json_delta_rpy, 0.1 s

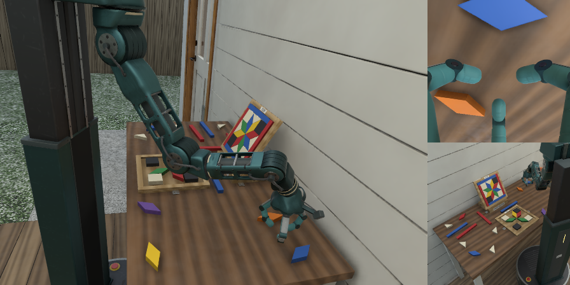R 585 -88 853, -1 1 -100, -91 -43 1, 47, tips 0 -32 137, 27 16 137, -28 16 137. Base. Camera 420 -783 1431, -7 91 -42, 99 12 9

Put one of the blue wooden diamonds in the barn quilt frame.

{"arm": {"position": {"x": 15.3, "y": -12.8, "z": -1.9}, "rotation": {"roll": 0.0, "pitch": 0.1, "yaw": -1.6}}}
